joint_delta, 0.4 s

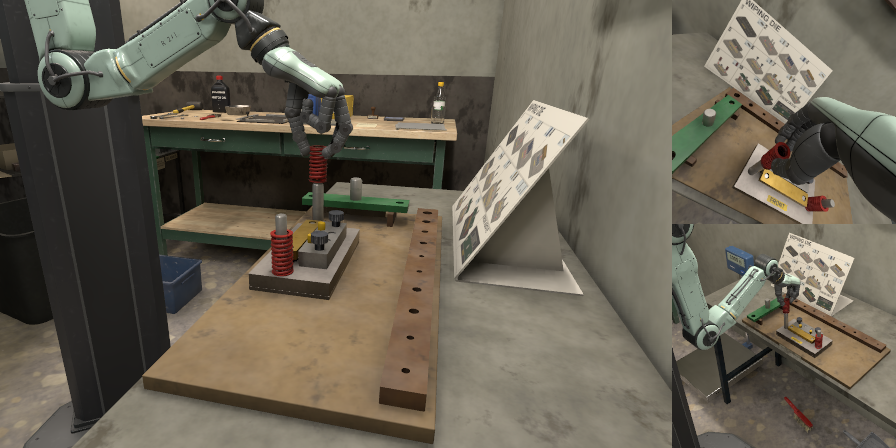R joints -53 -1 119 0 -80 1, 352 394 196, 0 2 -100, 61 79 1, 23, tips 19 35 148, 31 77 150, 8 76 149, -14 52 68. Torso joints 839. Base. Camera 1065 107 321, -86 39 -33, 41 91 2

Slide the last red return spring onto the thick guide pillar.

R508487498514529498485t501515496i499491498m500494498r500500500 B500500500
